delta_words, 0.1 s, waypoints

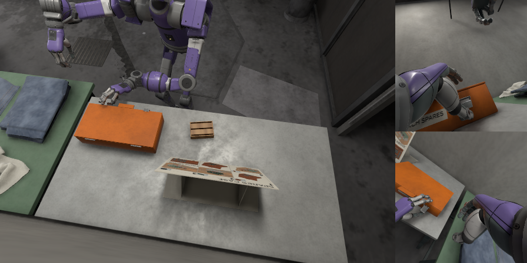R -586 702 734, 0 100 0, -15 0 -99, 40, tips 15 19 125, 24 75 126, 6 74 125, -10 41 66. L -460 883 623, -55 40 -73, 6 90 44, 78, tips 15 0 124, 24 -93 125, 7 -93 126, -10 -40 66. Base. Camera 955, 1 89 46, 100 -1 0

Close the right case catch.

R down 1 tipaway 0 open 1t500500500i500500500m500500500r500500500 L left 1 up 1 near 9 tipnear 1 open 1t500500500i500499500m500500500r500499500 B500500500
